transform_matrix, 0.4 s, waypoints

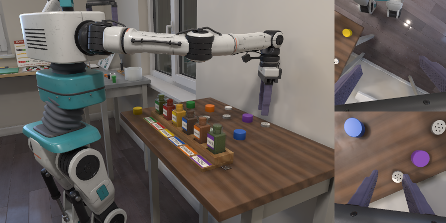R 489 -608 76, -1 1 -100, 83 56 0, 54. L 315 140 358, 0 0 -100, -30 95 0, 128. Base. Camera -468 -1007 412, 69 65 -33, 68 -73 -2
right matrix: -0.564 0.825 -0.012 0.489 0.825 0.565 0.014 -0.608 0.019 -0.002 -1.000 0.076; gripper: 0.054
left matrix: -0.954 -0.300 0.001 0.315 -0.300 0.954 0.000 0.140 -0.001 0.000 -1.000 0.358; gripper: 0.128
base: 0.000 0.000 0.000

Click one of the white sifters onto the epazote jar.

right matrix: -0.744 0.668 -0.003 0.519 0.668 0.744 -0.004 -0.610 -0.001 -0.005 -1.000 0.068
left matrix: -0.954 -0.300 -0.001 0.315 -0.300 0.954 0.000 0.140 0.001 0.000 -1.000 0.359
